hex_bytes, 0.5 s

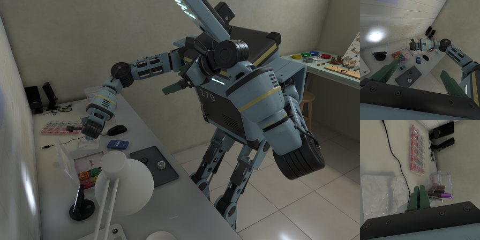R -473 678 1083, -45 44 78, -20 -90 39, 3. L -12 284 741, -70 52 48, 41 -25 88, 110. Base. Camera 763, 0 50 86, 100 -1 0

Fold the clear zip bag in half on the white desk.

7A377E7F0BDB79999FAC3800800800800800800000800800800
